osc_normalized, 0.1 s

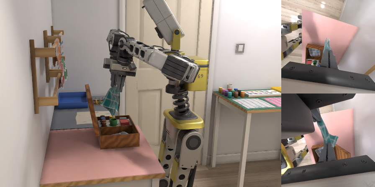R 378 106 382, 14 12 -98, 99 3 14, 2. L 363 196 382, 15 -13 -98, 99 3 14, 2. Base. Camera 572 1535 716, -22 -94 -25, -98 22 2

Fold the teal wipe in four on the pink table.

[0.000, 0.000, 0.000, 0.000, 0.000, 0.000, 1.00, 0.000, 0.000, 0.000, 0.000, 0.000, 0.000, 1.00, 0.000, 0.000, 0.000]
